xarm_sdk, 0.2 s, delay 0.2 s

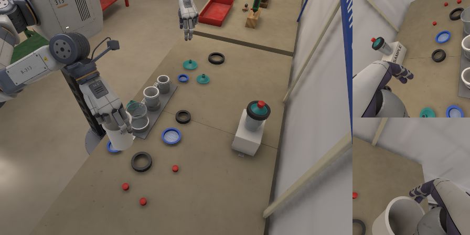R 651 -230 1234, 1 -1 -100, 99 -14 1, 81, tips 15 -1 125, 23 99 126, 6 91 125, -10 42 59, -22 41 54. L 450 329 1191, 0 0 -100, -84 55 0, 88, tips 15 5 124, 24 -98 126, 6 -98 125, -10 -40 66, -22 -39 59. Base. Camera 1038 -412 1731, -41 47 -78, 76 65 -1
right.set_servo_cartesian([651.0, -230.3, 1233.8, 179.3, 0.2, 82.0])
right.set_gripper_position(717)
right.move_thumb(14.6, -0.7, 124.7)
right.move_index(23.1, 99.2, 126.3)
right.move_middle(6.1, 91.5, 125.4)
right.move_ring(-10.4, 41.7, 59.3)
right.move_little(-21.8, 40.6, 54.0)
left.set_servo_cartesian([450.4, 329.4, 1190.5, -179.9, -0.2, -123.1])
left.set_gripper_position(776)
left.move_thumb(15.2, 4.6, 124.4)
left.move_index(23.7, -97.8, 125.5)
left.move_middle(6.2, -98.1, 125.2)
left.move_ring(-10.1, -39.9, 66.1)
left.move_little(-21.7, -39.1, 59.2)
base.move(0.0, 0.0, 0.0)

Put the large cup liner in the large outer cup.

right.set_servo_cartesian([582.3, -147.6, 1200.7, 179.9, 0.0, 89.3])
right.set_gripper_position(588)
right.move_thumb(14.1, 2.5, 125.1)
right.move_index(23.2, 99.2, 126.8)
right.move_middle(6.1, 88.0, 125.4)
right.move_ring(-10.6, 41.9, 59.1)
right.move_little(-21.3, 40.5, 54.7)
left.set_servo_cartesian([450.3, 329.6, 1190.8, -179.8, -0.1, -123.1])
left.set_gripper_position(775)
left.move_thumb(15.3, 4.6, 124.4)
left.move_index(23.6, -97.3, 125.5)
left.move_middle(6.3, -98.5, 125.2)
left.move_ring(-10.1, -39.9, 65.8)
left.move_little(-21.3, -39.6, 58.9)
base.move(0.0, 0.1, 0.0)
